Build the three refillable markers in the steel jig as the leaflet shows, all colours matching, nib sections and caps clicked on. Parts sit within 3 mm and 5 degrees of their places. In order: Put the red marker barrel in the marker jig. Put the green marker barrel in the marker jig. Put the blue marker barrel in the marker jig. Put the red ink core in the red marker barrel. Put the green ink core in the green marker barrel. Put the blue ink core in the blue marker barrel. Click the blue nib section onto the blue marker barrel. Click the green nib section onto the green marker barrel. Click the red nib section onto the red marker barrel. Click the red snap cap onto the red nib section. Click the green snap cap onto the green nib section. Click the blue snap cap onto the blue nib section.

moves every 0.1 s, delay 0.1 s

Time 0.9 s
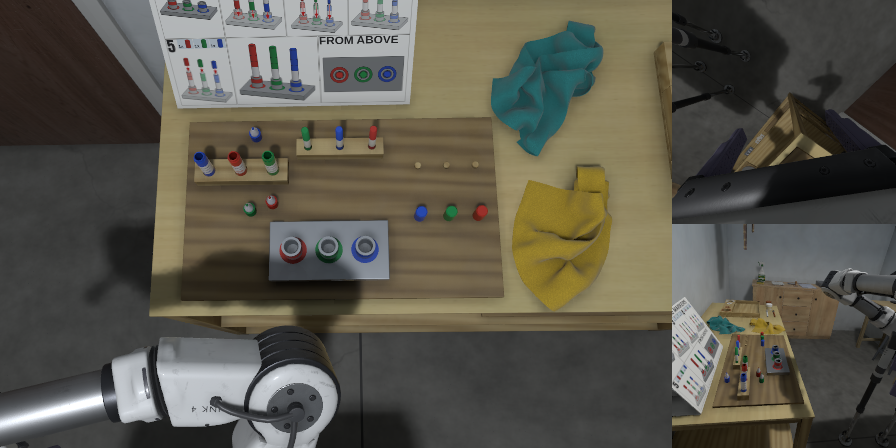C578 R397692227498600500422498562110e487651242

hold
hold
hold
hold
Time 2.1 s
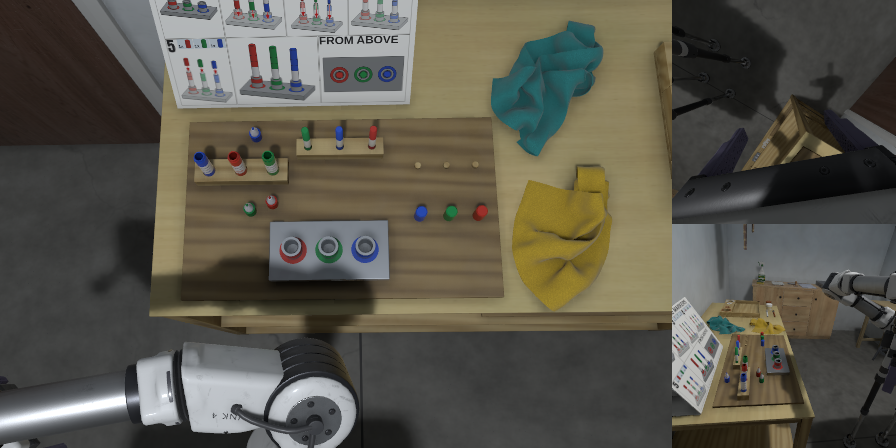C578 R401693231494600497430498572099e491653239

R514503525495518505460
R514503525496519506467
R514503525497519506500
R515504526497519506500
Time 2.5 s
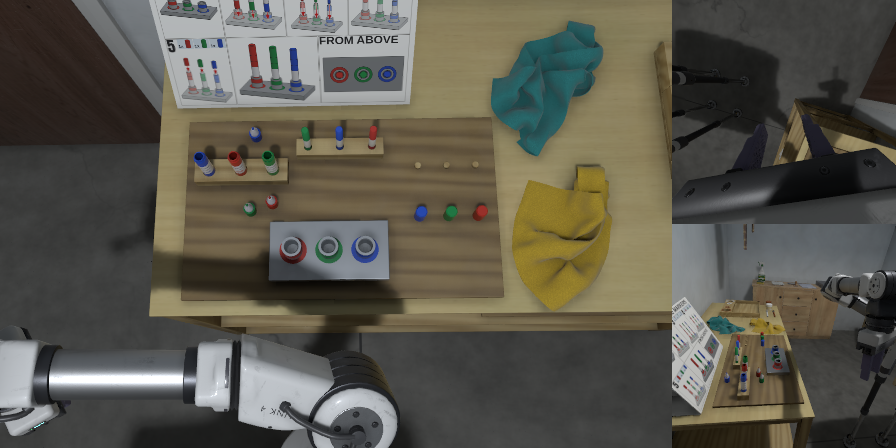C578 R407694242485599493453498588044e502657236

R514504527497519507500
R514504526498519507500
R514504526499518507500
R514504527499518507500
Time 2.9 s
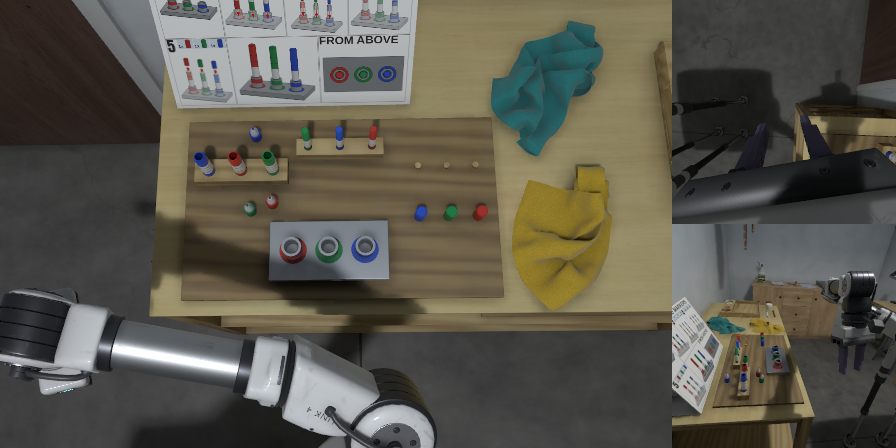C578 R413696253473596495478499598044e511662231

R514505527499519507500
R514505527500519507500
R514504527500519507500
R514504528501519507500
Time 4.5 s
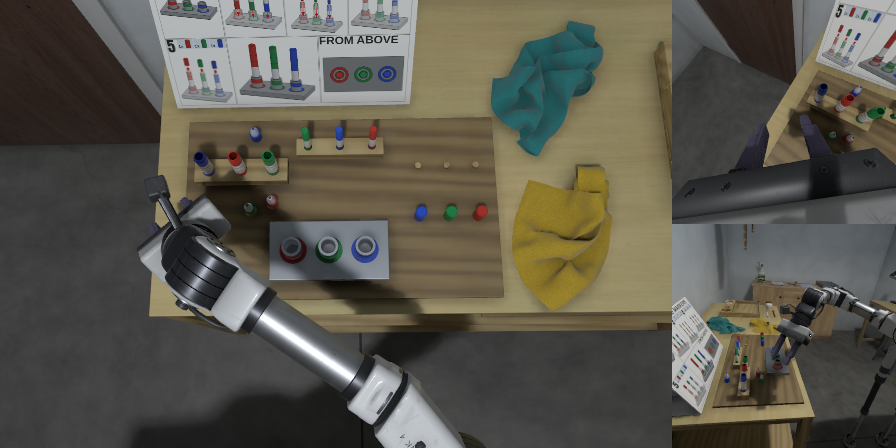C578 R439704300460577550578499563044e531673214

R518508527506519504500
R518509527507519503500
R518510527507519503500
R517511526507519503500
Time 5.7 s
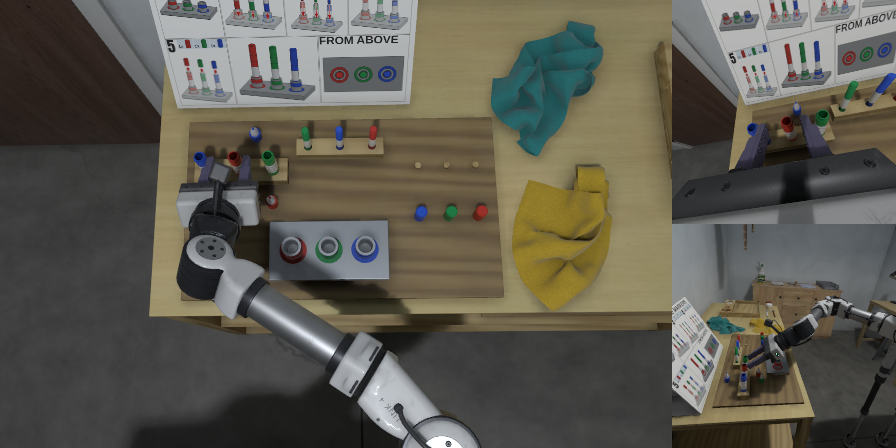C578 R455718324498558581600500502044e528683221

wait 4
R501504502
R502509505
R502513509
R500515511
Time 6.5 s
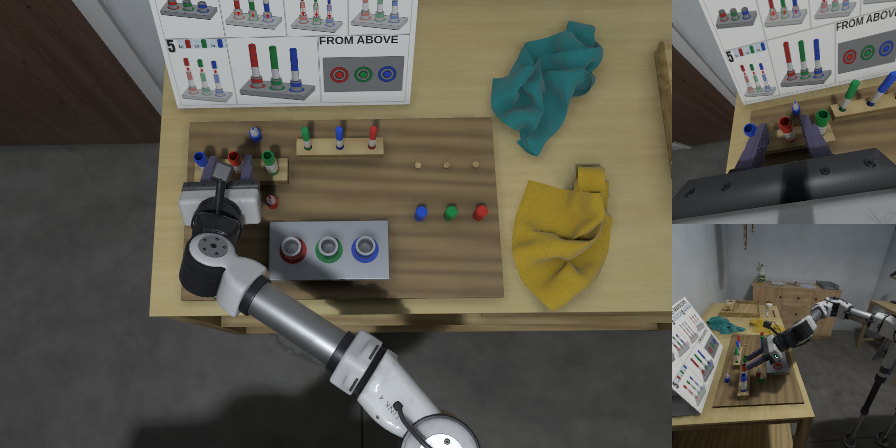C578 R456720326498558581600500502044e528685221

R499514510501500500500
R500513509e496506505
R500510506
R500507504
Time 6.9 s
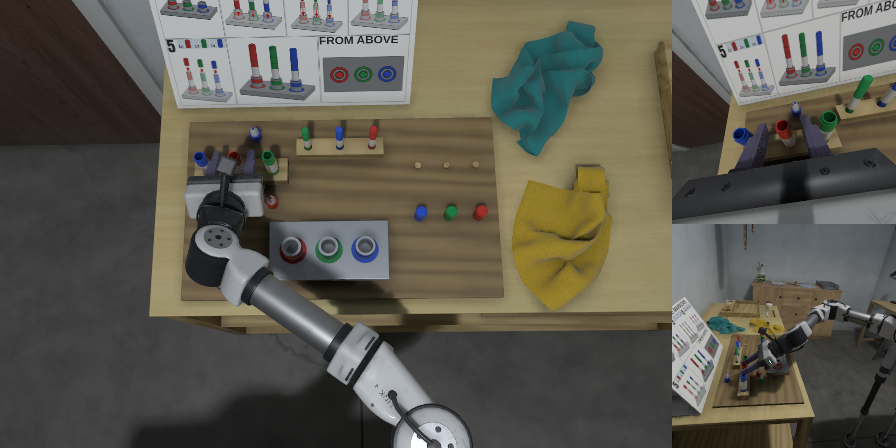C578 R456726330498558582600500502044e526688223

R500505502
R500502501
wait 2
R500500500500500500460
R500500500500500500460
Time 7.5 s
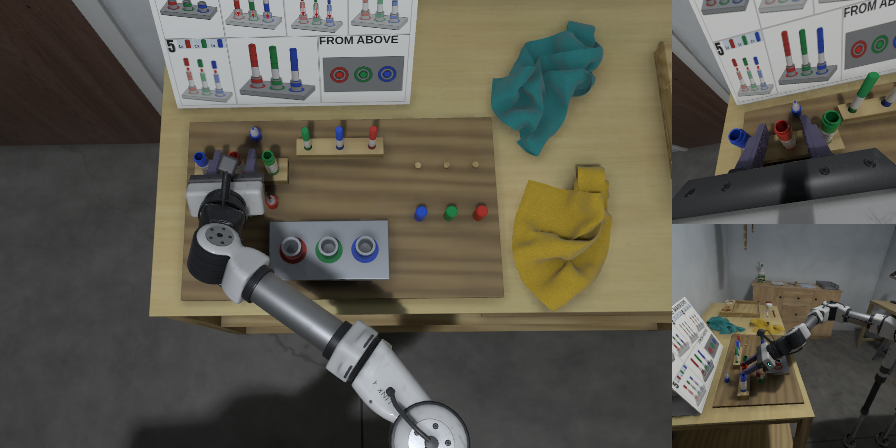C578 R456728331498558582600500502044e525689224

R500500500500500500460
hold
R500500500500500500462
hold
hold
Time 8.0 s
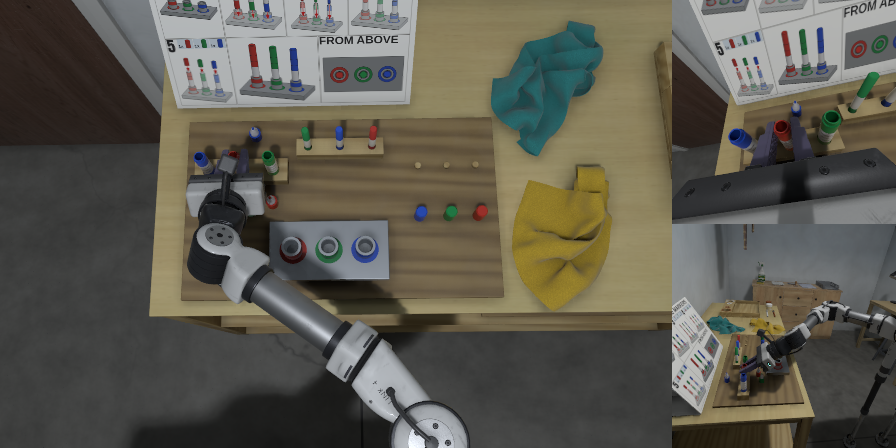C578 R456728331498558582600500502019e525689224

hold
R500495500
R500486500
R502477498
R504472495500501500500
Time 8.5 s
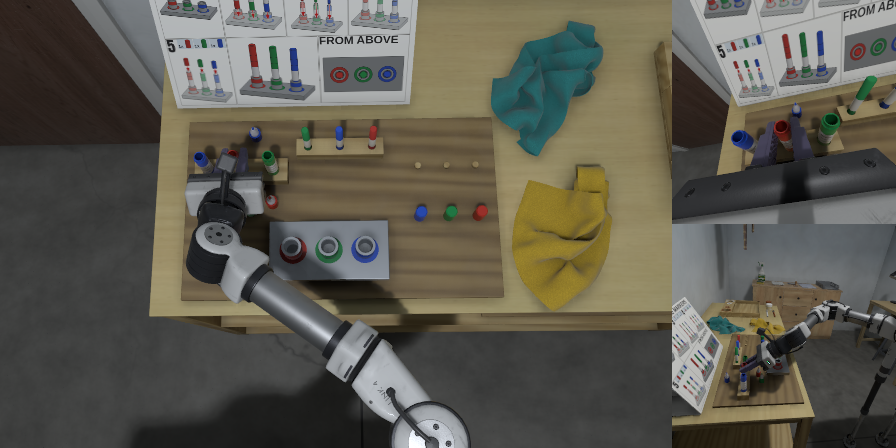C578 R456725331498558582600500502019e525688224

R511472485500503500500
R521475469500505500500e518480476
R528481458500506500500
R532487453499507500500
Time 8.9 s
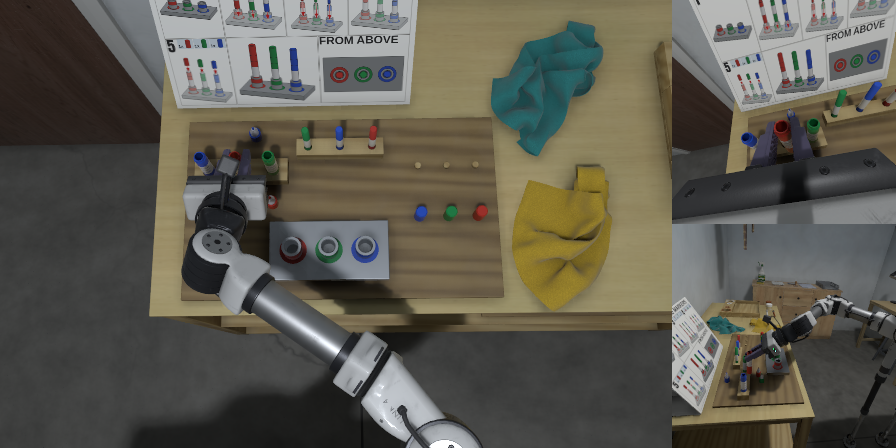C578 R460714324501557582600500498019e530681218

R532493452499507500500
R532497453500507500500
R527501460500506500500
R519506472e512501472
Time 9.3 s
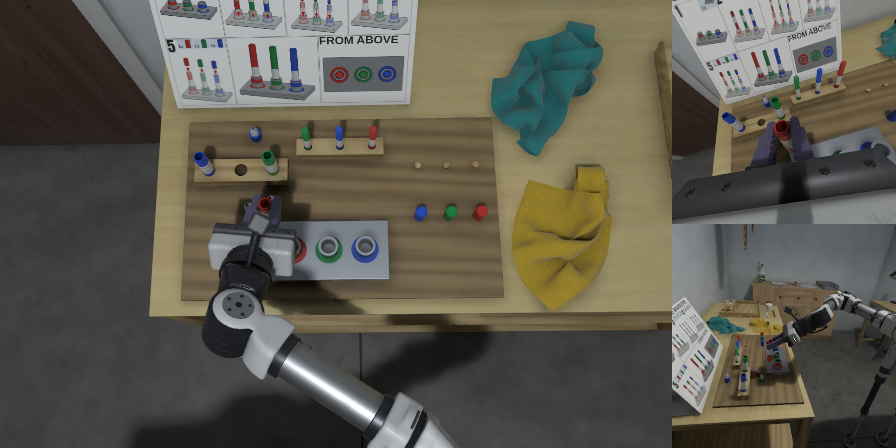C578 R474710304509558581599500489019e540679201

R510508484499502500500e506501485
R504505494e502501495
R501502499e500499499
hold
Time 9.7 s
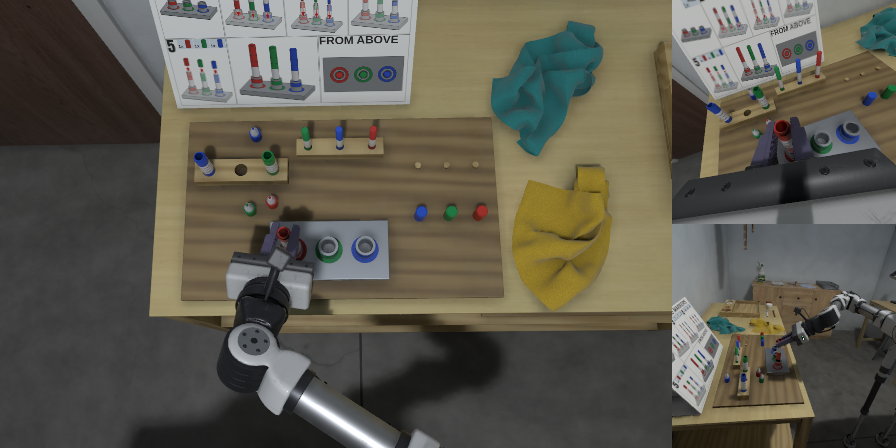C578 R479712296512558580599500485019e543679193

hold
hold
hold
hold
R500502499501500500500
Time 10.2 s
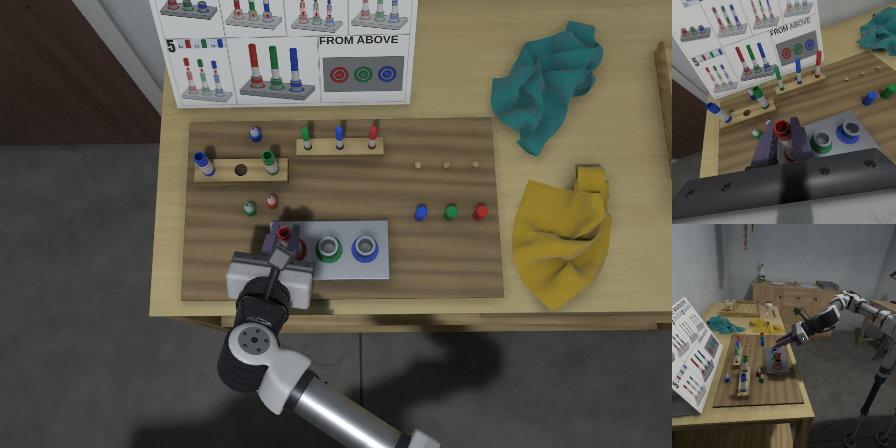C578 R479713296512558580599500485019e543679193

R500505499
R500508499
R500510500
R500515500
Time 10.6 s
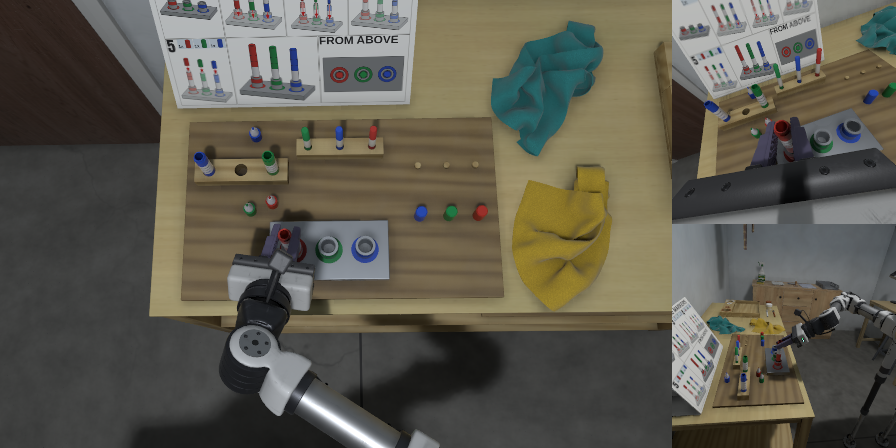C578 R479715296512557581599500485019e544680193

R500518500
R500518500
R499514500
R499508500
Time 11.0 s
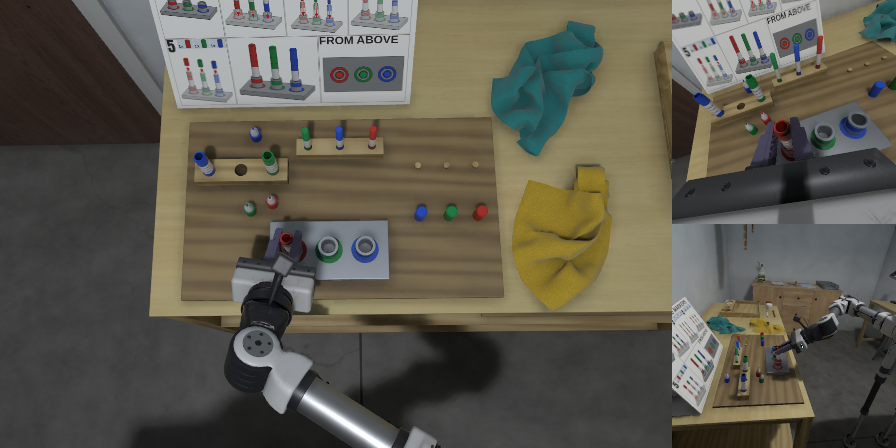C578 R479722296512557581599500485019e544685193

hold
hold
hold
R500500499500500500525
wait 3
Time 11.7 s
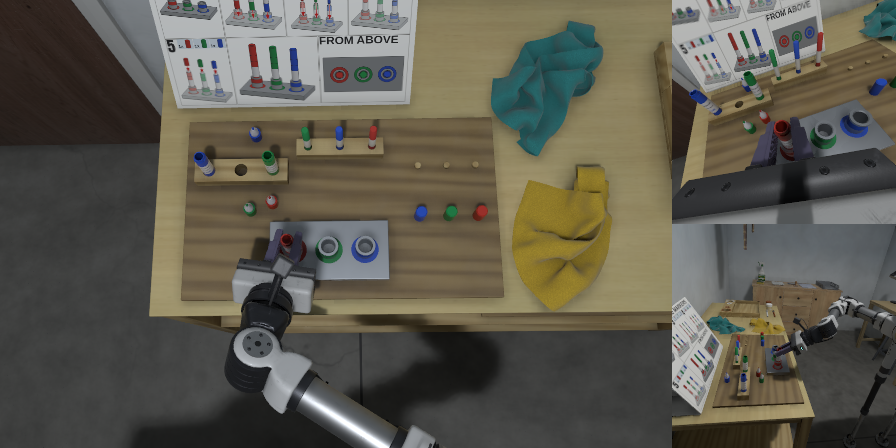C578 R479723296513557581599499485019e544686193

hold
hold
hold
hold
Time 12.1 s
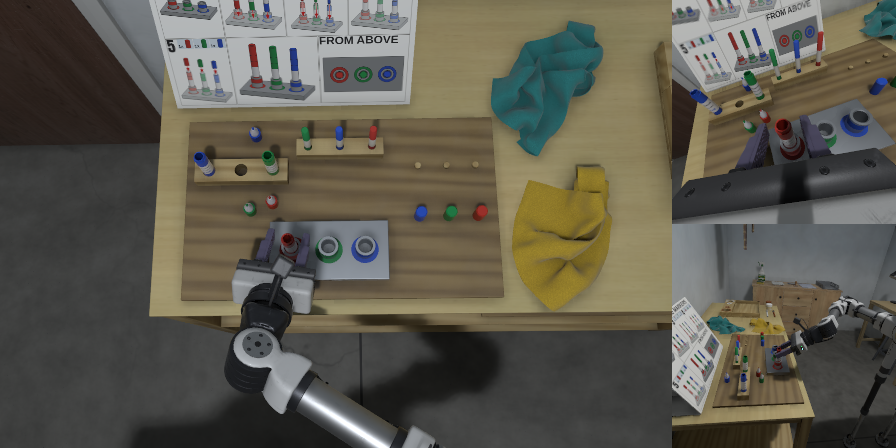C578 R479723295513557581599500485044e544686193

R500496502
R501489504
R499483511499499500500e496485507
R495480522498498500500e493484516
R490483534497497500500e487486527
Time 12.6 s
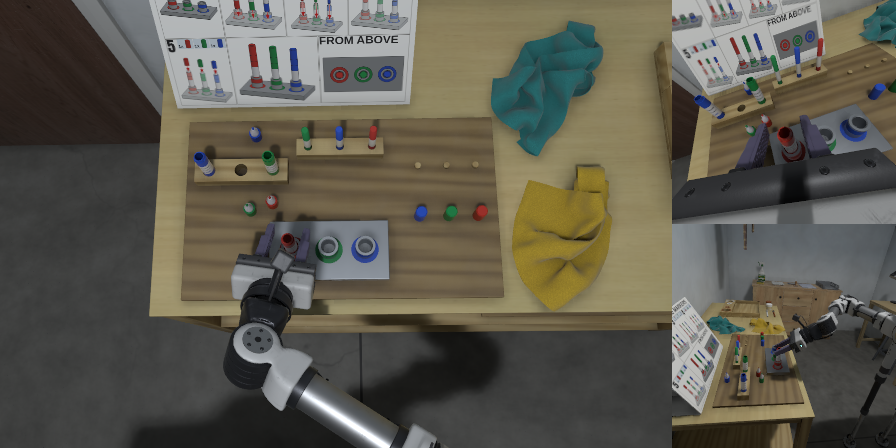C578 R479719298512558581599500485044e543683195

R486490542496496501500e482488534
R484498544496496501500
R484501542496496500500
R487505534497497500500
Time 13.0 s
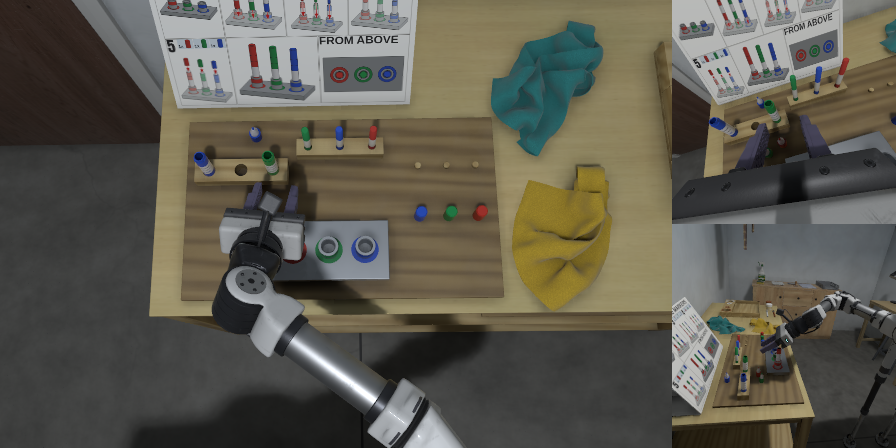C578 R474714314508562578600500490044e537679208

R491508524498498500500
R495508513
R498505505
hold
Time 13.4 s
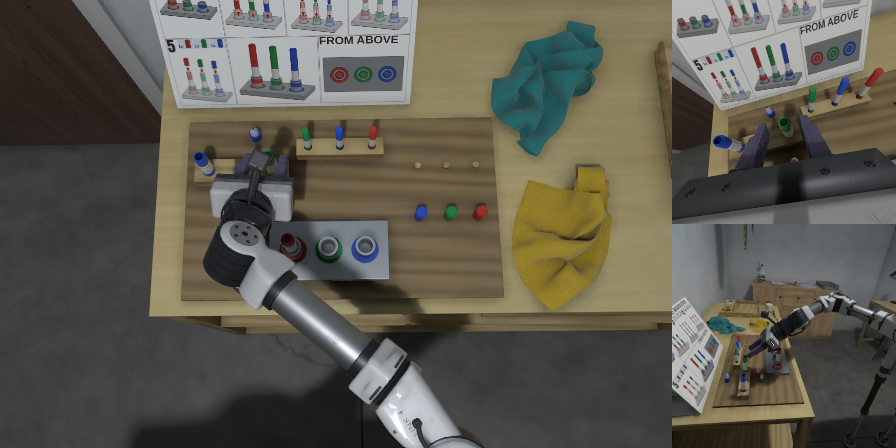C578 R470717325505565576600500493044e531680217

hold
hold
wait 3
R500504502
R500509504
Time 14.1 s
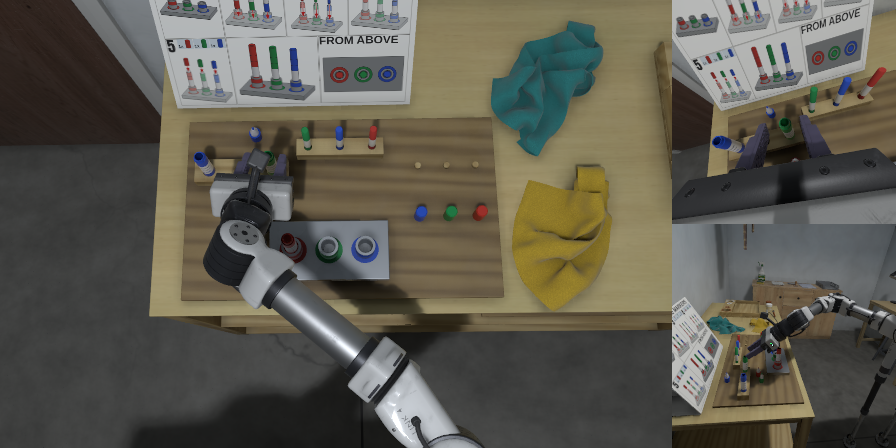C578 R470717325505565576600500493044e531680217

R500514507
R500516510
R500516510
R500514508
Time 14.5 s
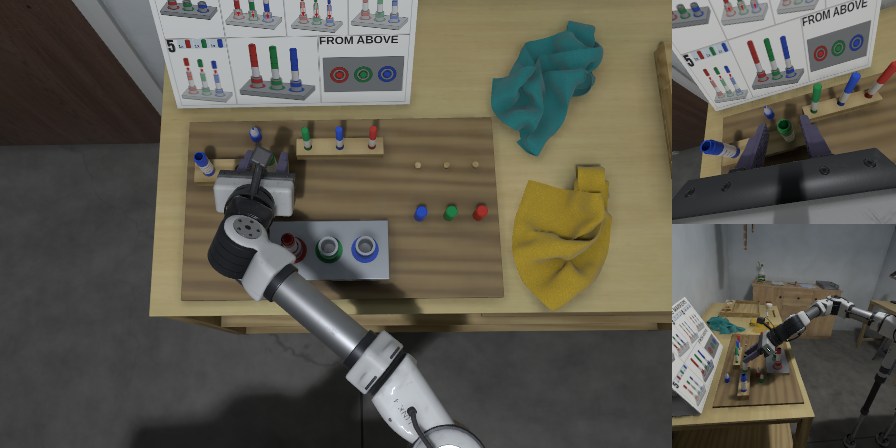C578 R470723329505565576600500493044e530683218

R500510506
R500507504
R501504502
hold
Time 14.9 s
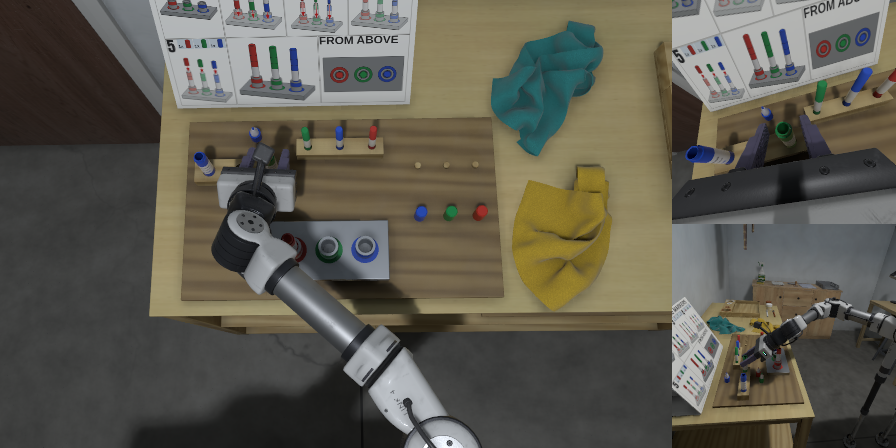C578 R470727331505565576600500493044e528686220

R500500500
hold
R500500500500500500460
R500500500500500500460
R500500500500500500460
R500500500500500500461
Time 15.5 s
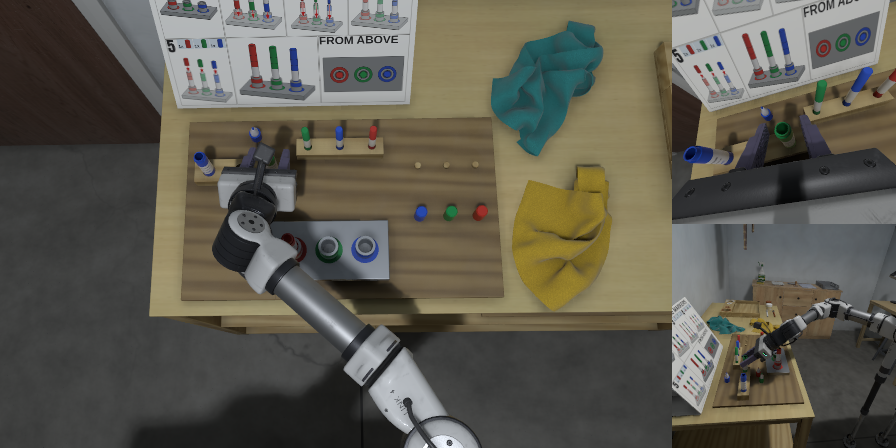C578 R470727331505565576600500493039e528686220

hold
hold
R500499500
R500493500
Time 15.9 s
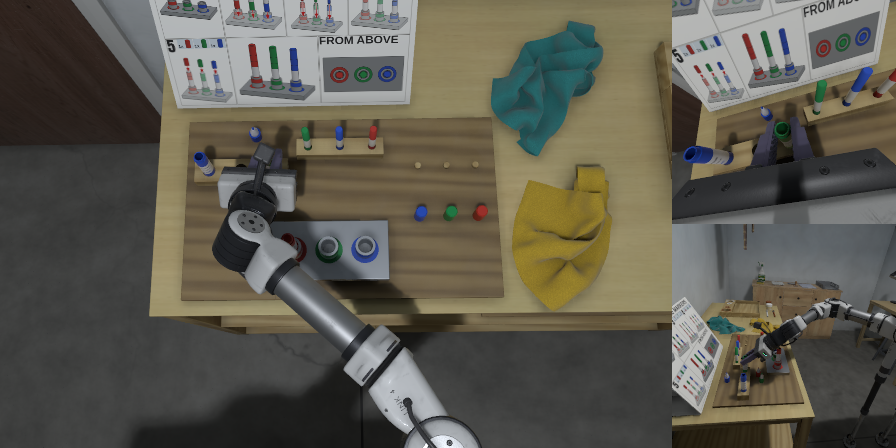C578 R470727331505565576600500493019e528686220

R500485500e500487499
R500478499
R502474497
R510474486500502500500
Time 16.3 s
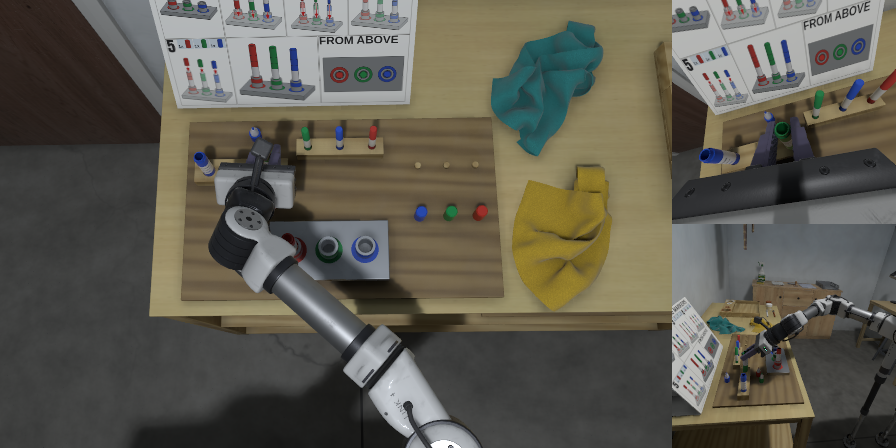C578 R470721331505565576600500493019e528682220

R519478474500504500500
R526482465500506500500
R529487461500507500500
R530492459500508501500
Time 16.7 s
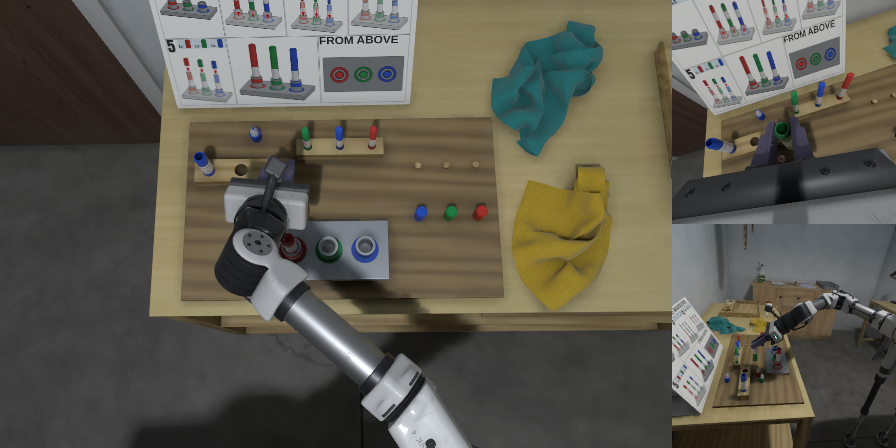C578 R478712319510564576599500487019e534677211

R530495459499508500500
R528498460499507500500e517495462
R525501464500505500500e514496463
R519505473500504500500
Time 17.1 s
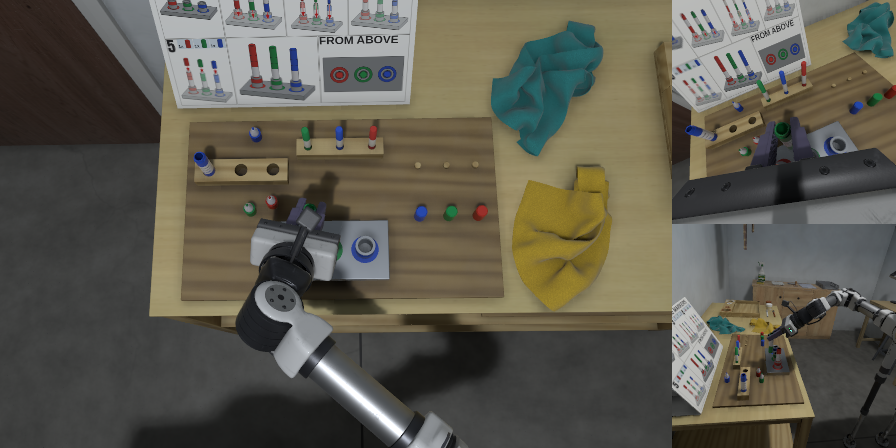C578 R490710302517565574597500477019e542675195

R512508483
R506506492
hold
hold
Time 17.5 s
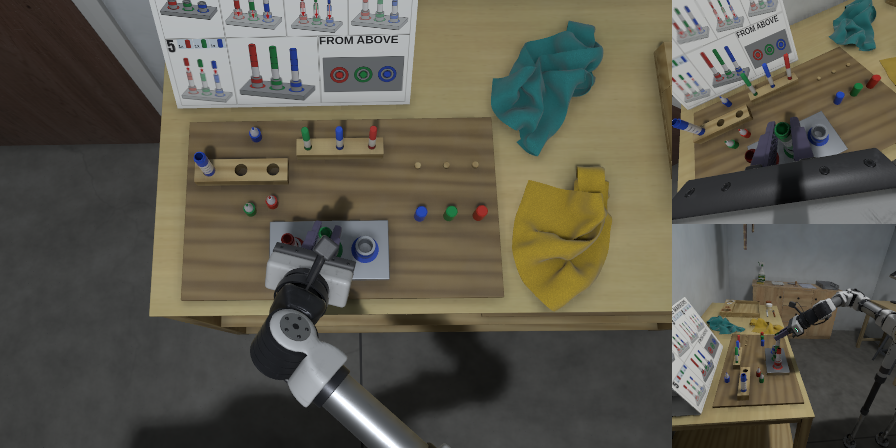C578 R494712296519565574597500475019e545676186

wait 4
R500503500
R500505500
R500508500
R500510500
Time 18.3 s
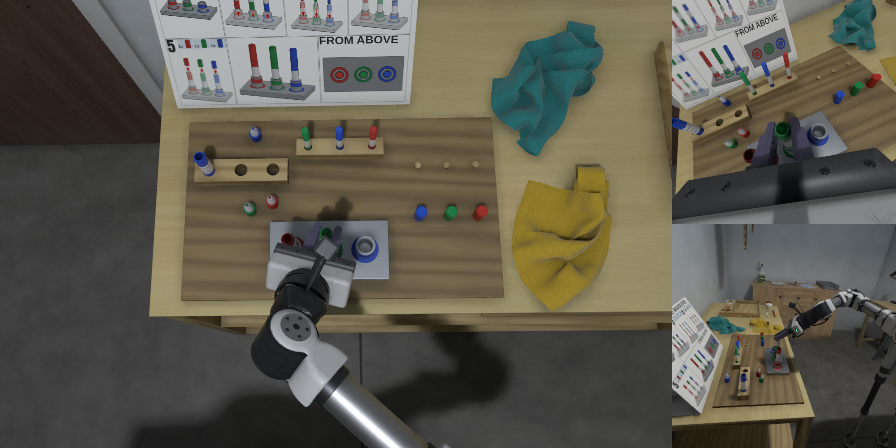C578 R494713296520565574597500474019e545676187

R500515500
R500518500
R499518499
R499514499
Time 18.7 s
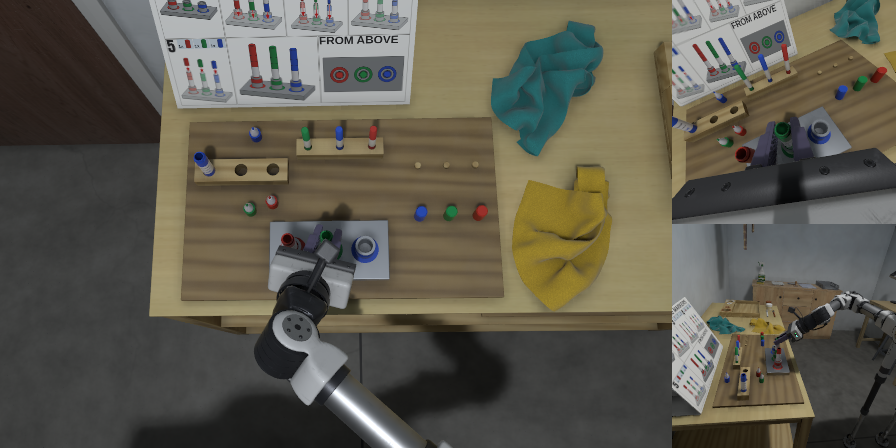C578 R495719296520565574597500474019e545680187

R499508500
R500503500
hold
hold
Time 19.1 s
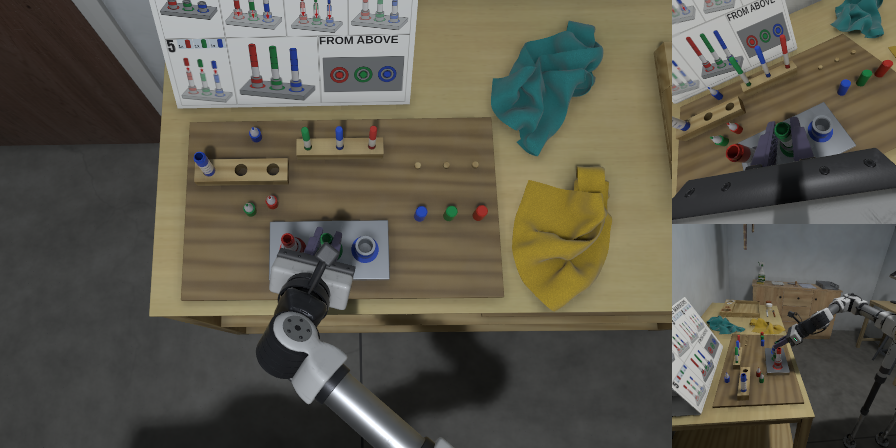C578 R495723296520565574597500474019e546683187

R500500500500500500525
hold
hold
hold
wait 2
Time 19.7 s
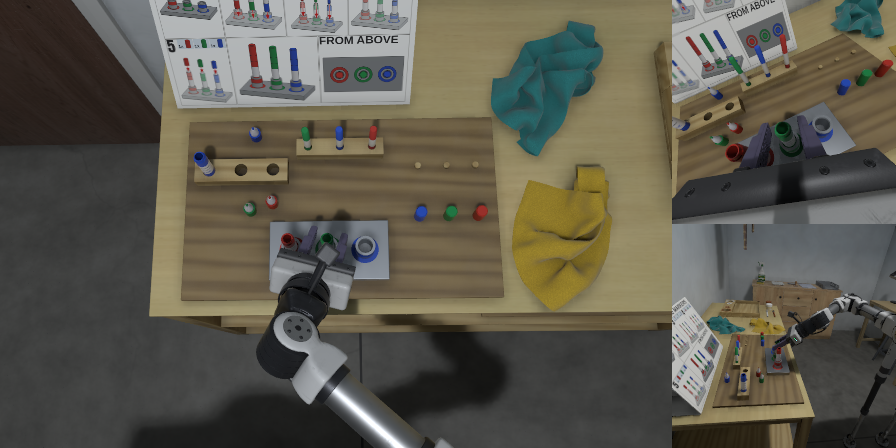C578 R495723296520565574597500474044e546683187

R500495500
R500486502
R494478507500499500500
R481473515501497500500e492483519
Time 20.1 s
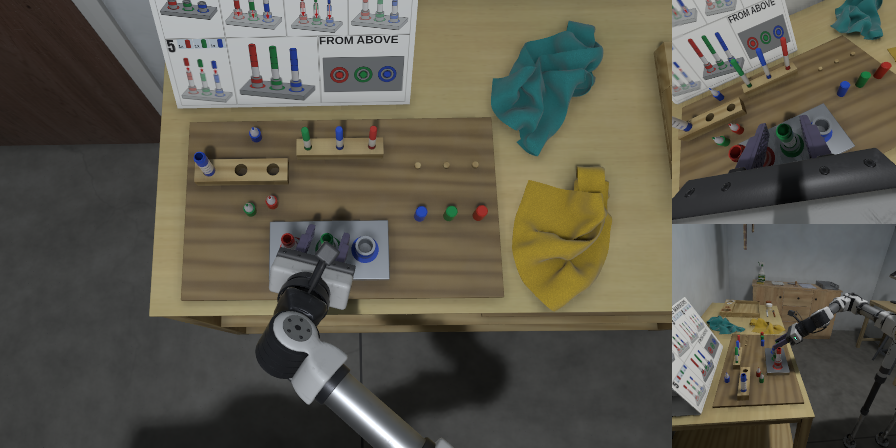C578 R495721296520565574597500474044e545681187

R467476522501494500500e488483529
R457485526502491499500
R451493527503490499500
R449498527503489500500
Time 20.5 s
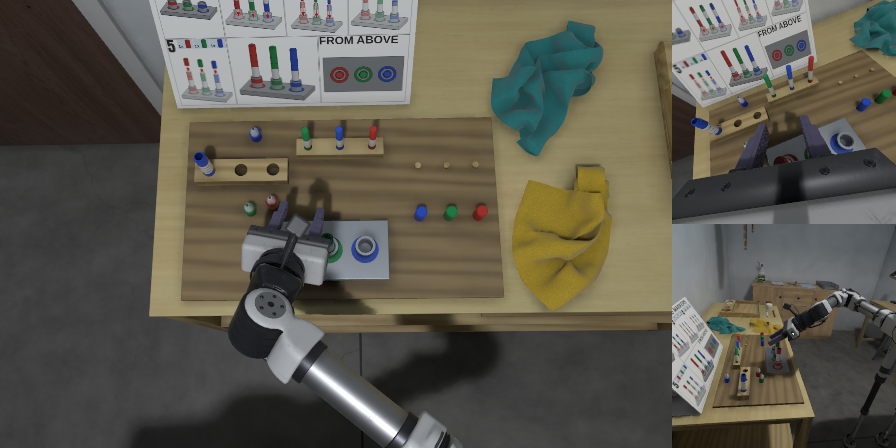C578 R482711304514563576598500482044e541676198

R448501527503488500500
R448504526503488500500e478505535
R449507525503489500500e476506534
R452509524503491500500e474508533
